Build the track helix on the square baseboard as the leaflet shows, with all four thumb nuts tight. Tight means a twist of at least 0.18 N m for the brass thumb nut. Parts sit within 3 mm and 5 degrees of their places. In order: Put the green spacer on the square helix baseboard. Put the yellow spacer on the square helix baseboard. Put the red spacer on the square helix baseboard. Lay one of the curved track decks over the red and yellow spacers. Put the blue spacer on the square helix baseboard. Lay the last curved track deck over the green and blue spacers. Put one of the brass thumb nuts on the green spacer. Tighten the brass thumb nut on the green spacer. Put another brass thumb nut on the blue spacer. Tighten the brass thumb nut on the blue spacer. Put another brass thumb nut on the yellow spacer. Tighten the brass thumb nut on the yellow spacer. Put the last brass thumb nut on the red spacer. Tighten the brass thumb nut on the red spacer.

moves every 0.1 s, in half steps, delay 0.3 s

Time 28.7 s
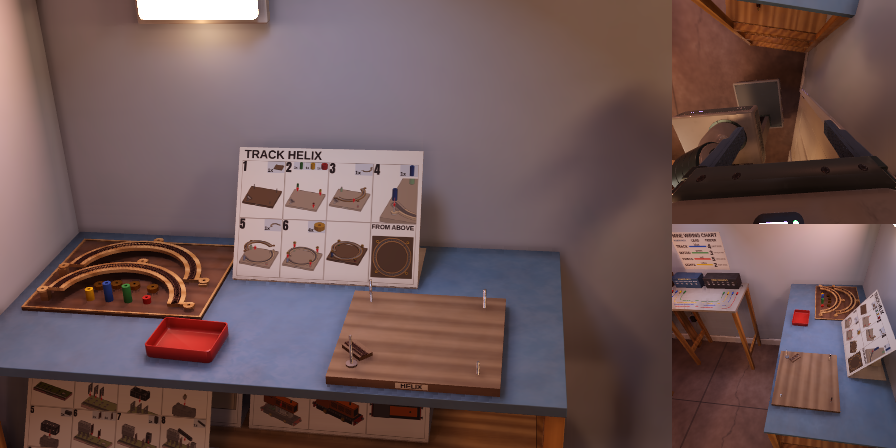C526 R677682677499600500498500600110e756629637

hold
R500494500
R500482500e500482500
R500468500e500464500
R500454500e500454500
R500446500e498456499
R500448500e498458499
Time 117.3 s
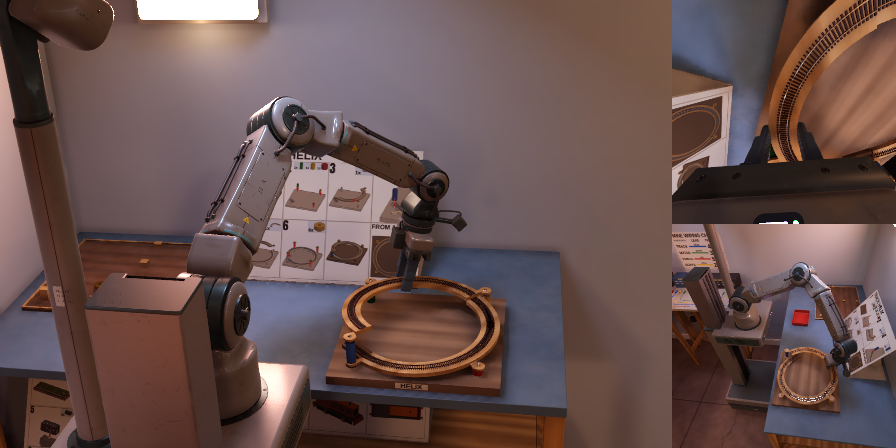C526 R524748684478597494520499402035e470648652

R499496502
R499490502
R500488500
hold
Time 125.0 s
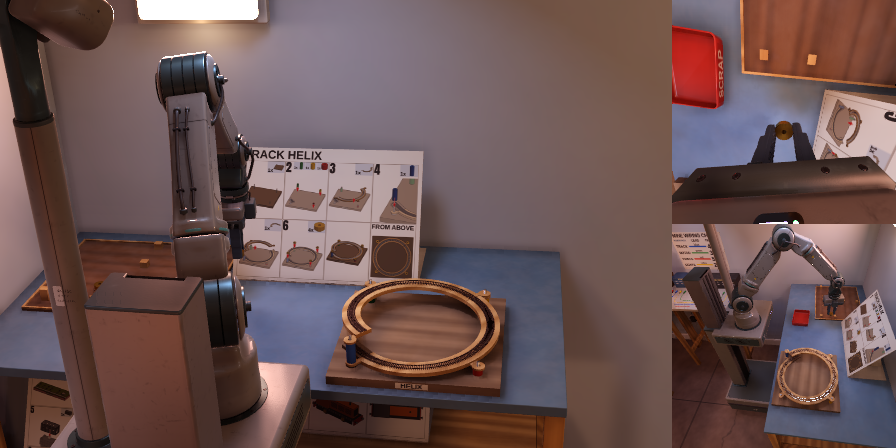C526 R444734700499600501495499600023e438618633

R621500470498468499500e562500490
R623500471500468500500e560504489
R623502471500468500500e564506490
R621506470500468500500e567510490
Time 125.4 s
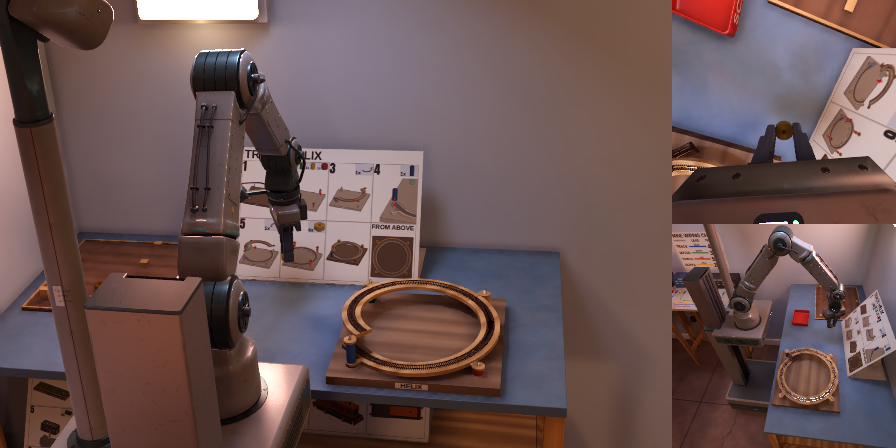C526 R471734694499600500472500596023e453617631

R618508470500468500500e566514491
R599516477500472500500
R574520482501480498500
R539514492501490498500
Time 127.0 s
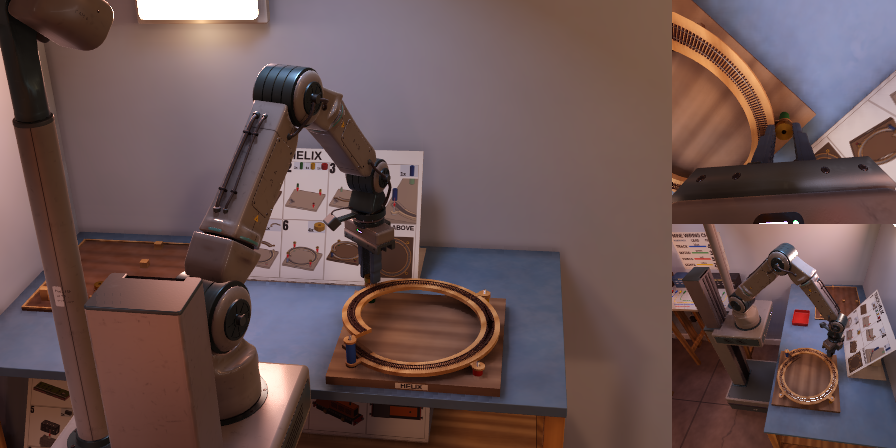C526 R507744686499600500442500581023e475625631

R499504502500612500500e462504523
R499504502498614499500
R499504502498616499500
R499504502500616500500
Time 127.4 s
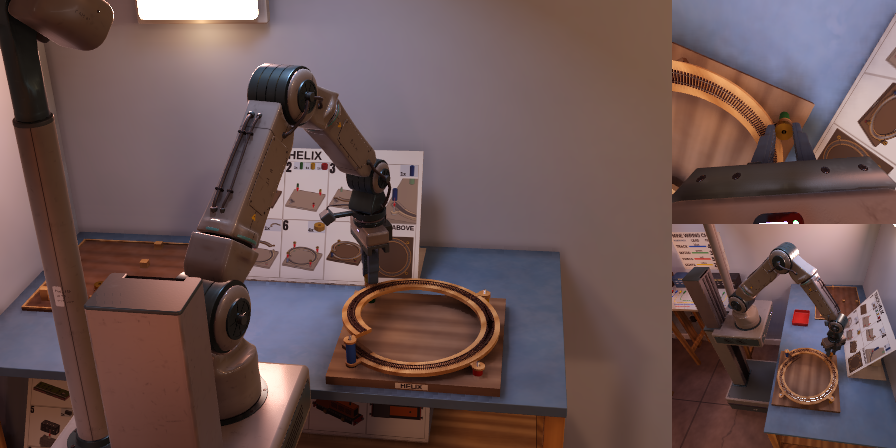C526 R507744686499600500491500600023e471625634

R500504500498614499500
R499504502498614499500e461512527
R499504502498614499500
R499504502500614500500
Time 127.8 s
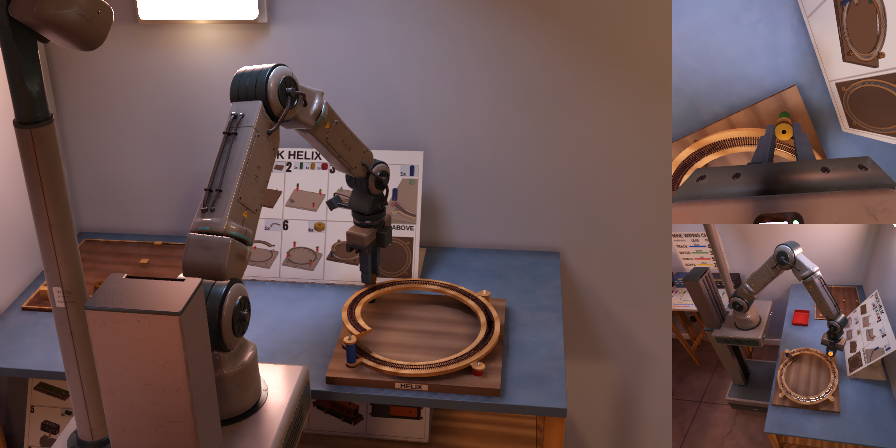C526 R507744686500600501568500573023e464626638

R499504502500614500500e461518527
R499502502498616499500
R499502502498616499500
R502502501500614500500
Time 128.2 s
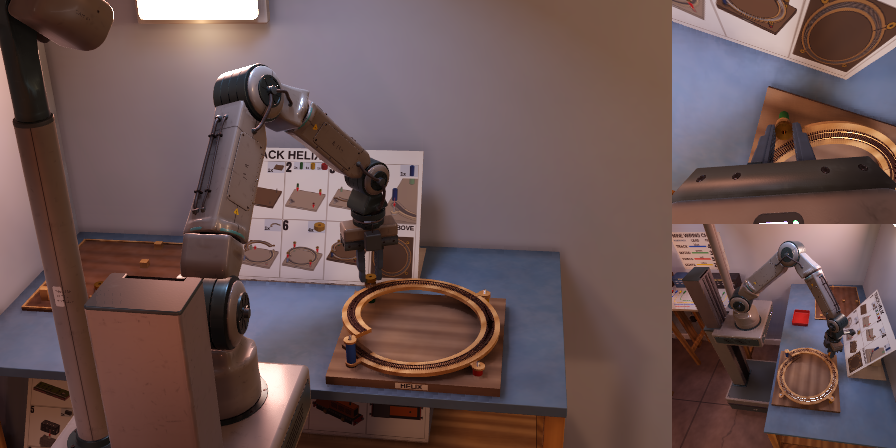C526 R507744686500600501600500499023e456629643

R502502501500614500500
R502502501498614499500e462528525
R502502501498614499500
R500502503498616499500
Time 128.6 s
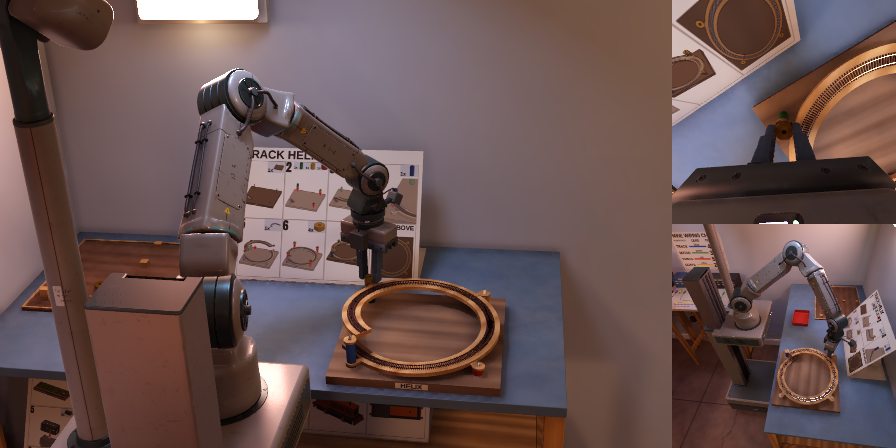C526 R507744686500600500566500425023e449633647

R502502501498616499500e463534524
R502502501498614499500
R502502501498614499500
R502502501498614499500
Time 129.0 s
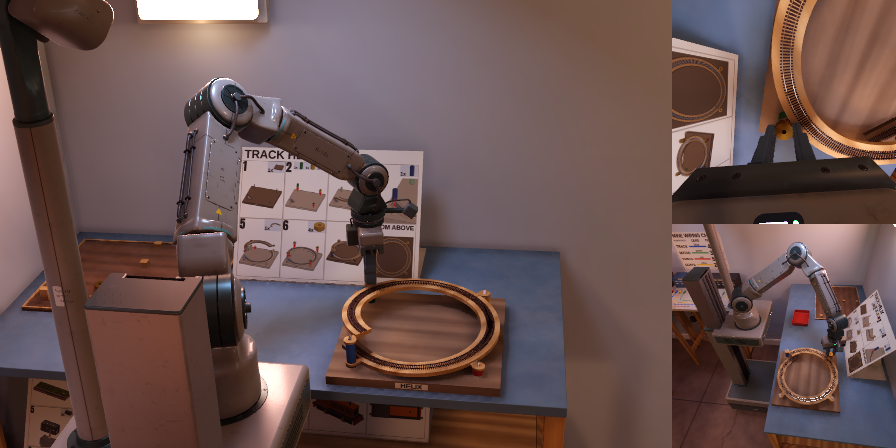C526 R507744686500600500488500401023e441639652

R502502501498614499500e472536520
R502502501498614499500
R502500501498614499500
R502500501498606499500e480534514
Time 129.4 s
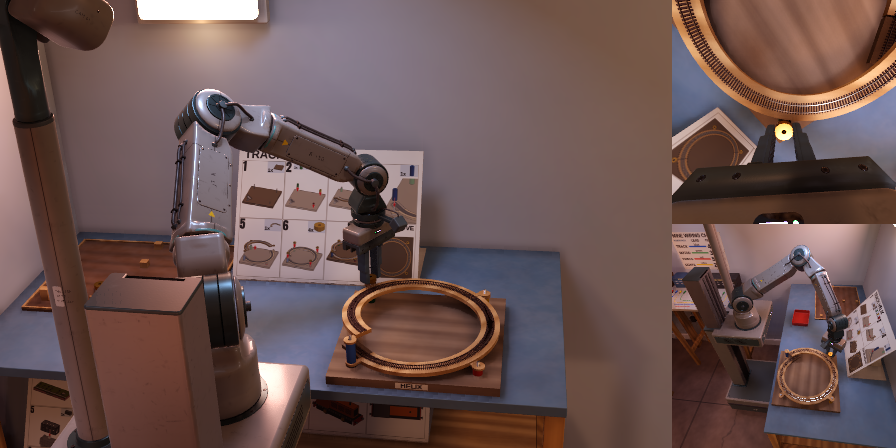C526 R507744686500600500418499443023e436646656

R502500501500568500500
R502500501500526500500
hold
hold
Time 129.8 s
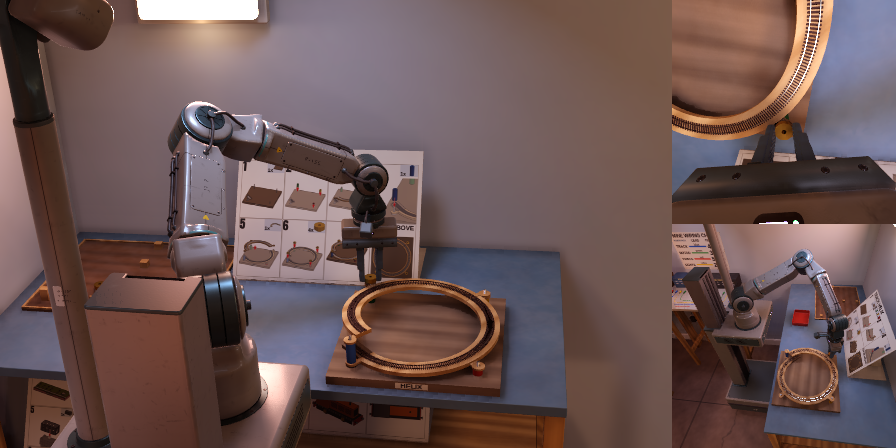C526 R507744686499600499400499509023e432651658

R502500501500500500515
R502500501500500500509
hold
hold
R498500499500492500500
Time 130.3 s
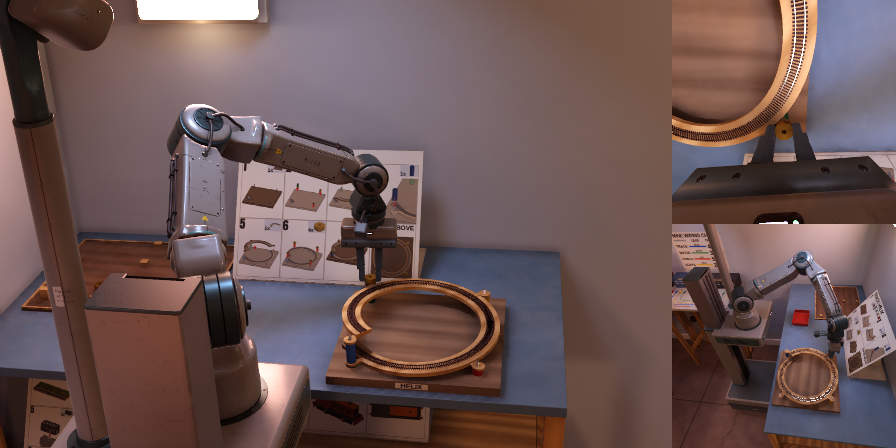C526 R507744686499600500401499511035e432652658

R500500500500456500500
R500500500500418500500e511480491
R500500500500398500500
R500500500500394500500
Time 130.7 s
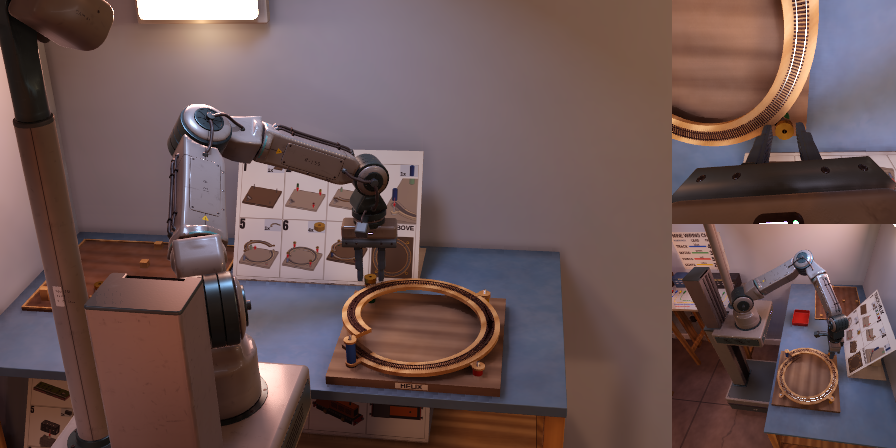C526 R507745686499600499400499505032e433651658

R501500498502394501500e520472486
R501500498502394501500
R500500500500394500500
R500498500500394500500
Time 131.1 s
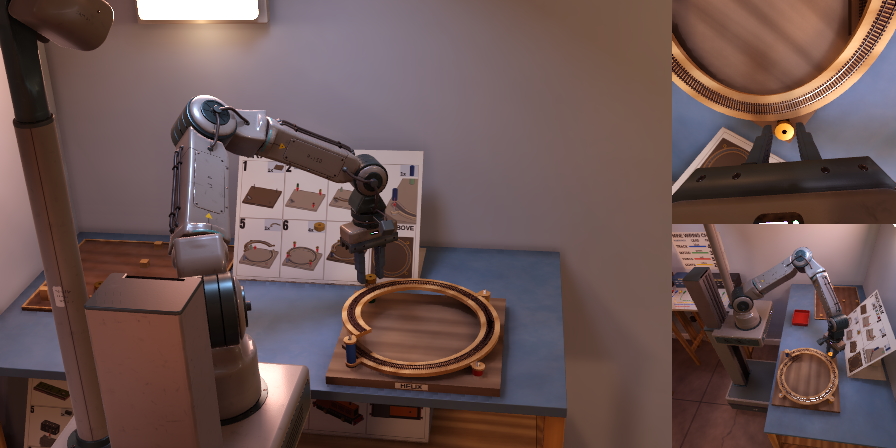C526 R507745686500600499423500436032e437645655

R500498500500394500500e523474483
R500498500500394500500
R500500500500394500500
R500500500500394500500
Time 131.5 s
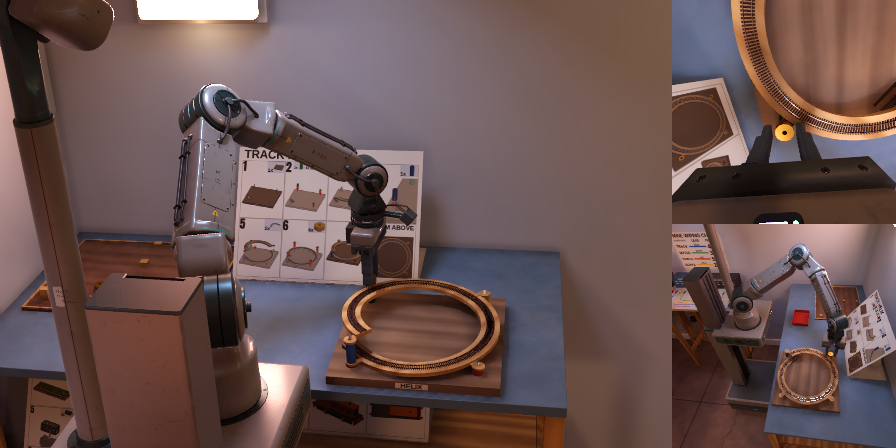C526 R507745686501600500491500400032e442639651

R500500500500396500500e529478482
R499500502499396502500
R498500499499394502500
R501498498502394501500e531482479
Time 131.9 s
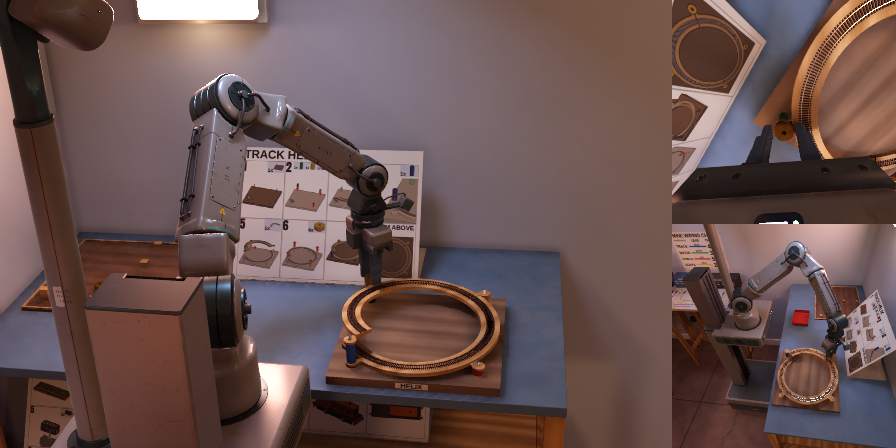C526 R507745686501600500564500423032e448633647

R500498500502394501500
R499500502500394500500
R500500500500394500500
R500500500500396500500
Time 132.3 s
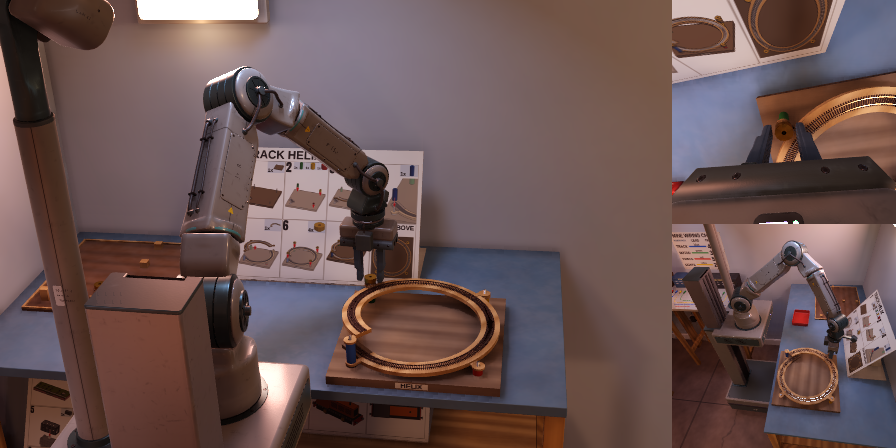C526 R507744686500600501600500491032e455629643

R498500499500396500500
R498500499500394500500e530492481
R500498500502394501500
R500498500500402503500
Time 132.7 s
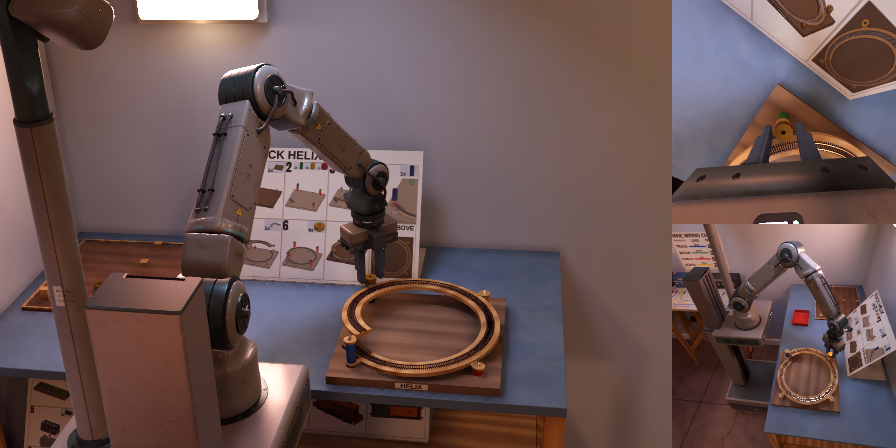C526 R507744686500600500577500564032e463627638

R500500500500438500500
R500502500500478500500
hold
R500500500500502500486
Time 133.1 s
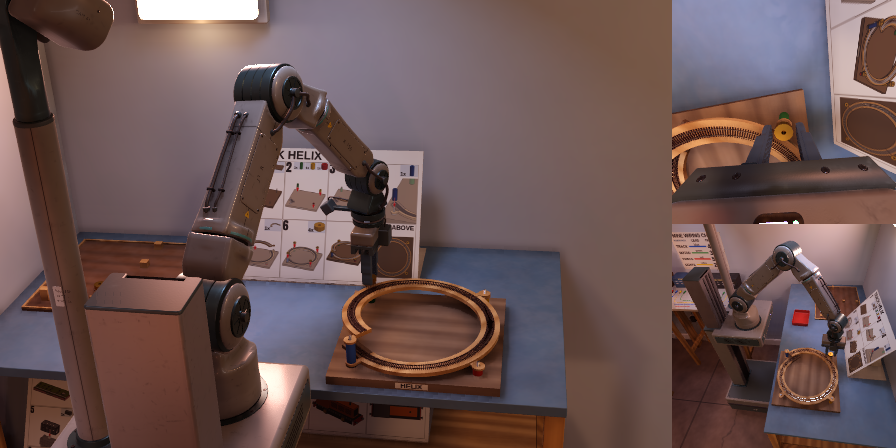C526 R507744686499600500515500599032e469625635

hold
R500498500500500500500
hold
R500500500500508500500
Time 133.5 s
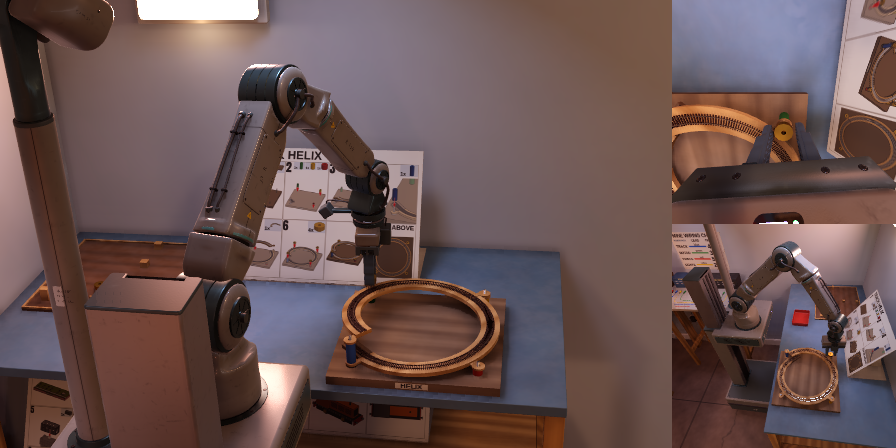C526 R507744686500600500511500599023e469625635

R500500500500544500500
R500500500500582500500e469506518
R500500500500602500500
R500500500498606499500
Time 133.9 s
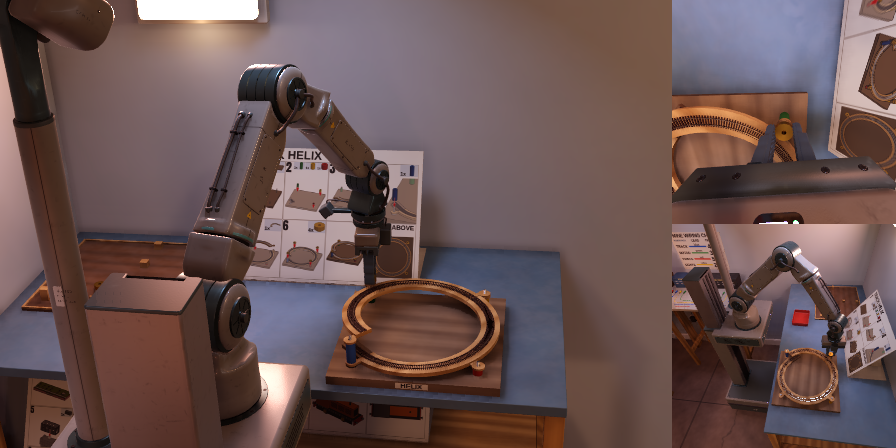C526 R507744686499600500524500597023e468626635

R500500500498606499500
R500500500498606499500
R500500500498606499500e463512524
R500500500500604500500
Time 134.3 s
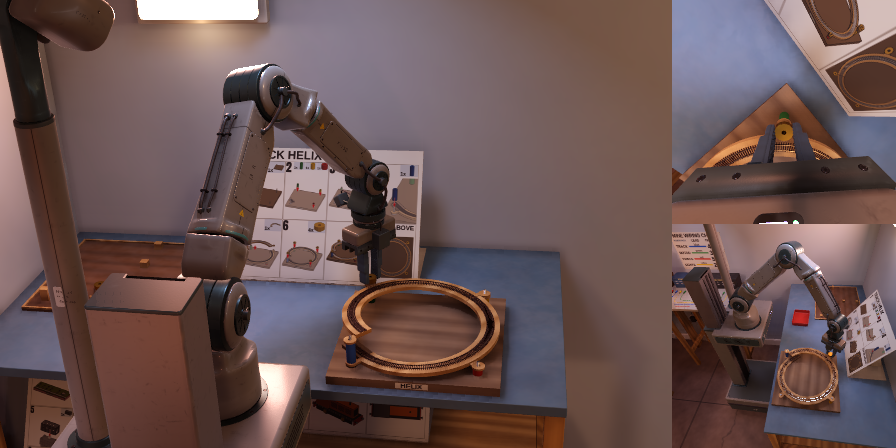C526 R507745686500600501585500553023e461627640

R500500500500604500500
R500498500498606499500e462520523
R500498500498606499500
R500498500498606499500
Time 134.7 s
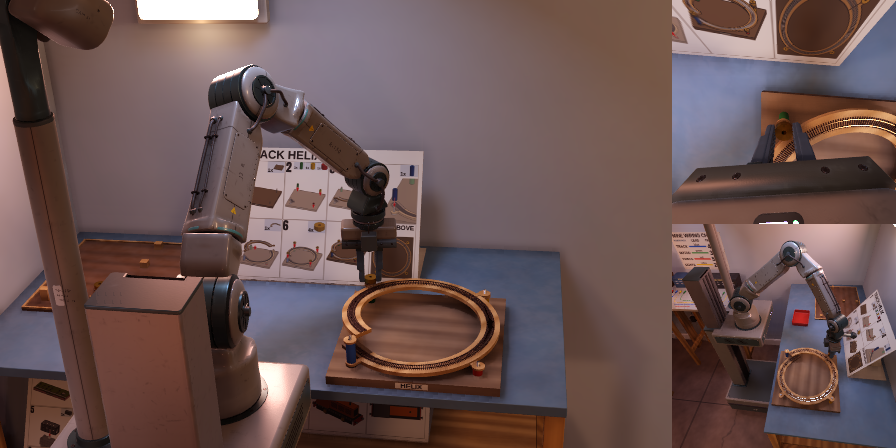C526 R507745686500600501598500478023e454630644

R500498500500606500500e465524522
R500498500498606499500
R500498500498606499500
R500498500500606500500
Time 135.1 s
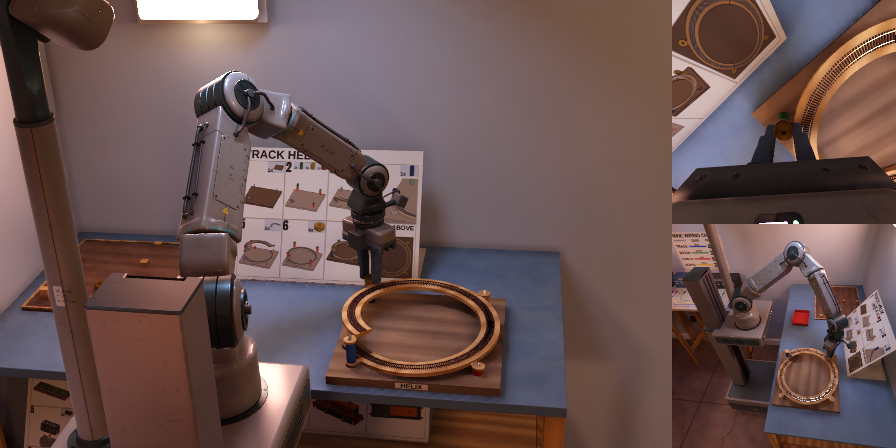C526 R507745686500600500553500415023e446635649

R500498500498604499500
R500498500498604499500e470530519
R500498500500606497500
R500498500500606497500
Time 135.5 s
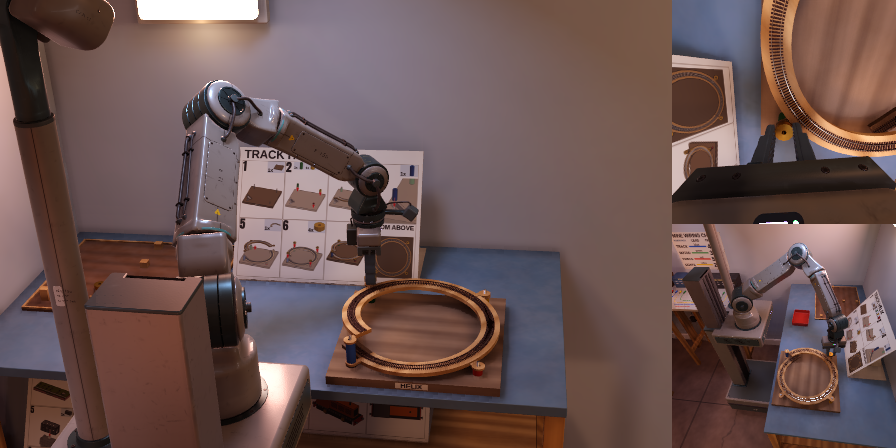C526 R507745686500600499478499403023e440640653

R500498500500606500500e476530516
R500498500500606500500
R500498500498606499500
R500498500500598500500
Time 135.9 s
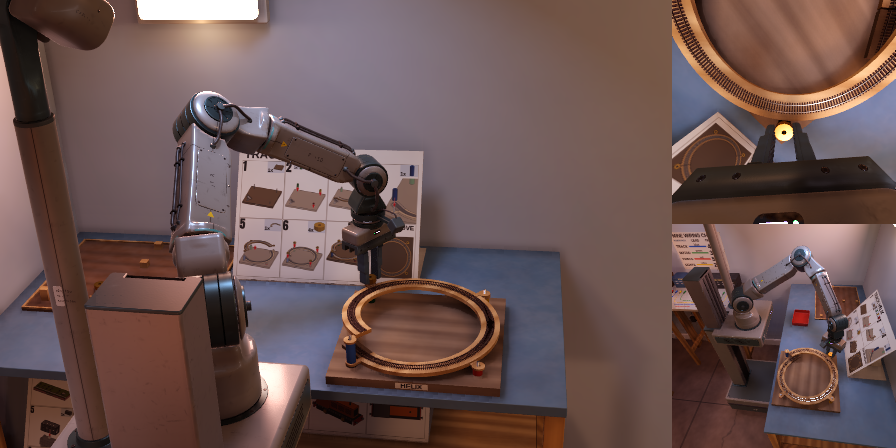C526 R507745686500600499415499447023e435647656

R500498500500562500500e488520508
R500498500500524500500
hold
hold
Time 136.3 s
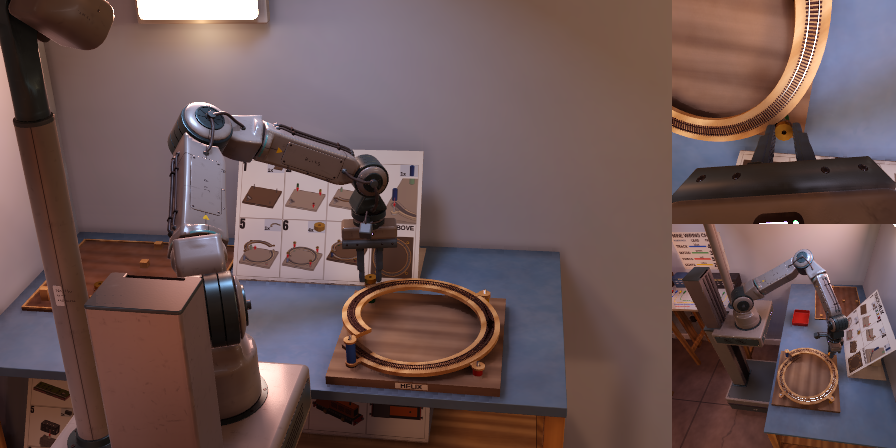C526 R507745686499600499400499509023e432652659

R500498500500498500515
R500498500500498500509
hold
hold
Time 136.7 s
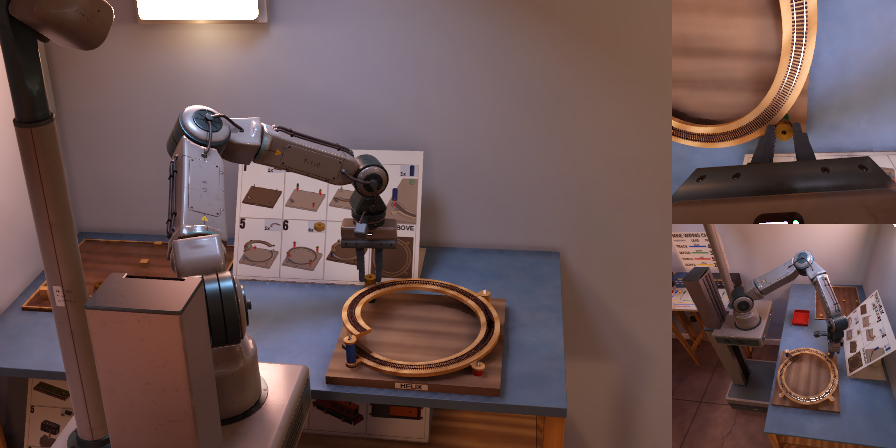C526 R507745686499600500401499511038e432652659

R500500500500494500500
R500500500500458500500
R500500500500418500500
R501500498500398500500
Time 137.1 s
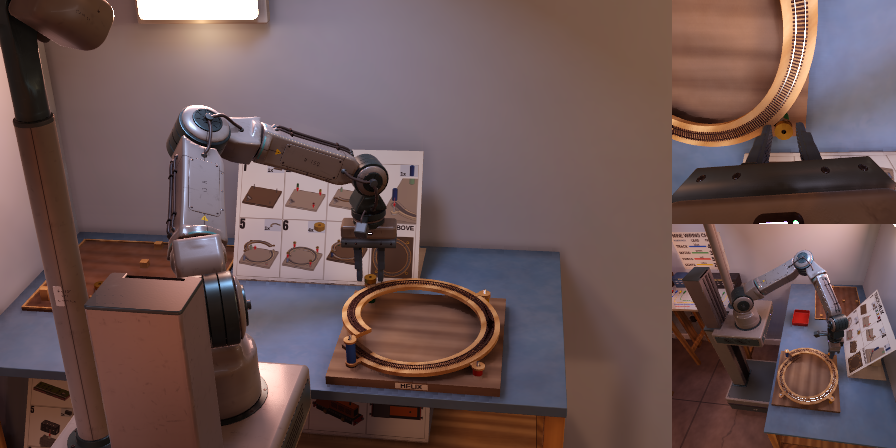C526 R507745686499600499400499509032e432652659

R500500500500394500500e515472486
R500500500500394500500
R500500500500394500500
R501500498502394501500e522472484
